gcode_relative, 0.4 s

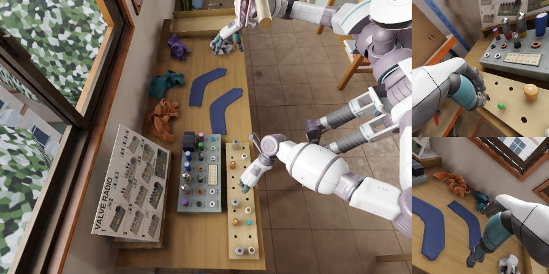R 708 -295 1052, 0 0 -100, 100 0 0, 119, tips 21 -14 152, 30 130 154, 6 130 155. L 682 409 879, 0 0 -100, -65 -76 0, 11, tips 21 -40 153, 34 -72 155, 9 -72 154. Base. Camera 817 735 1867, 4 -51 -86, -100 4 -7

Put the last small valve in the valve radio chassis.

T2 G91 G1 X51.0 Y16.5 Z60.1 A0.0 B0.1 C-2.5 S0.0
T2 M100 (thumb) 0.3 -1.6 -0.5
T2 M100 (index) -0.2 1.2 -0.8
T2 M100 (middle) -0.5 1.9 -0.9
